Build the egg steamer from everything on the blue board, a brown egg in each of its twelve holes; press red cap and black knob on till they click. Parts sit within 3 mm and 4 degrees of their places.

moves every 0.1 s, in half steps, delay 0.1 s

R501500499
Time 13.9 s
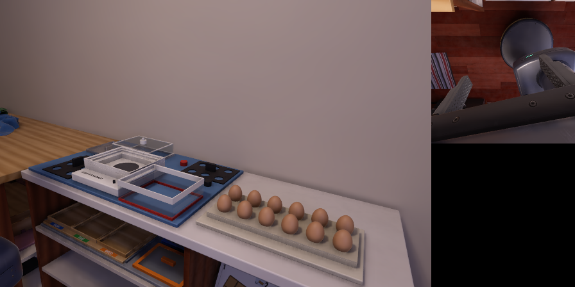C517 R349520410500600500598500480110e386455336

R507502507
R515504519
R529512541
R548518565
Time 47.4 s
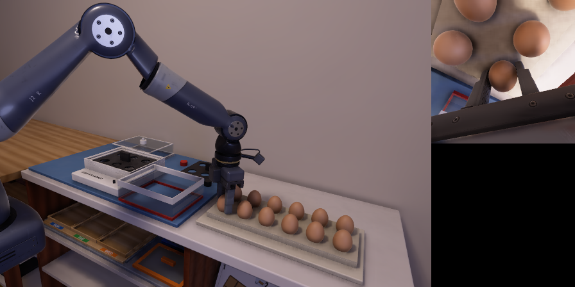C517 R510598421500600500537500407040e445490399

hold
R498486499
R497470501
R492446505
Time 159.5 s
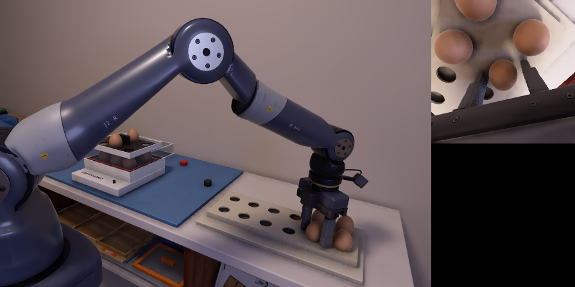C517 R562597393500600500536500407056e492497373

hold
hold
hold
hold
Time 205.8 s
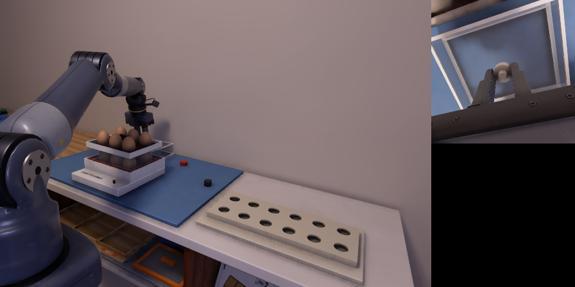C517 R427586528508599515588500452027e420511437

R502412497
R504388493
R504376489
R508372482
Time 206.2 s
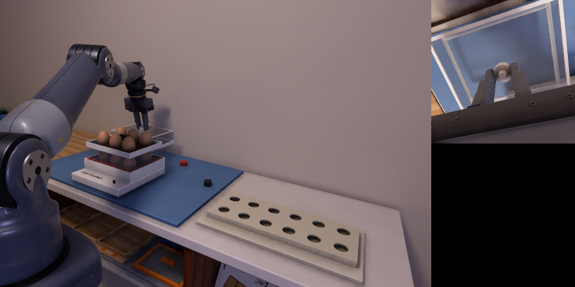C517 R428566528508598515588500452027e420506434

R513378470
R517404447
R517432424
R510448404
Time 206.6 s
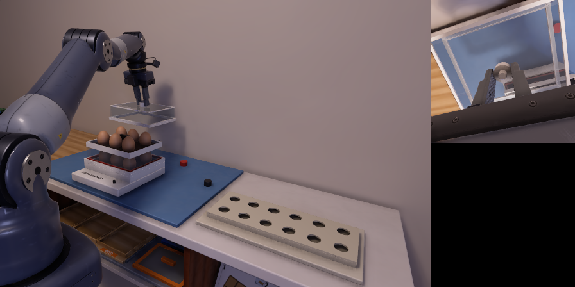C517 R430544520508598515588500452027e421489424

R495458390
R483466379
R477474375
R476496384
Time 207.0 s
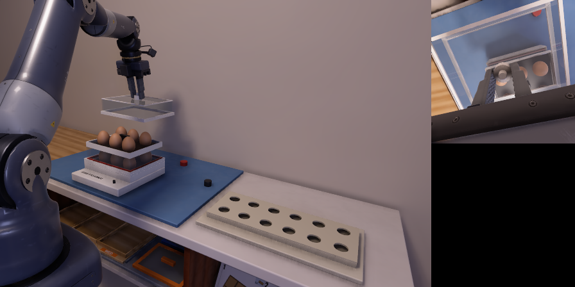C517 R429537499509598516588500452027e420472406

R479524402
R487540432498502499500
R494538466
R497526489
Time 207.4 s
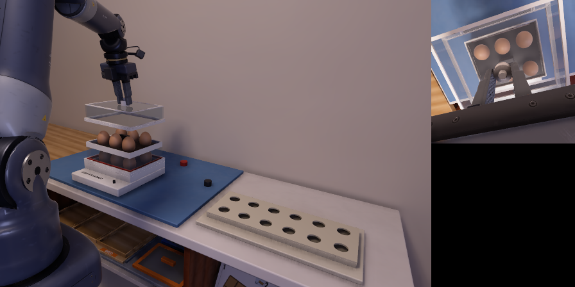C517 R425542478509598516588499452027e418462388

hold
R501500498
hold
hold
R499510497
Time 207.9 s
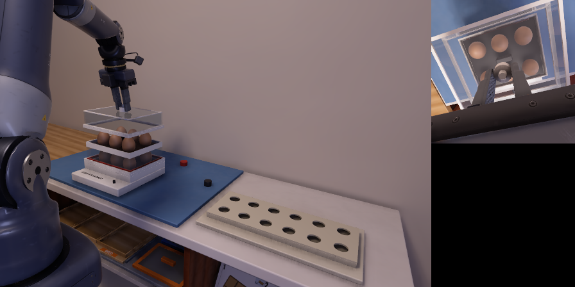C517 R425544478509598515587499452027e418462389

R499524497500498500500
R499538497
R499544497
R499540497
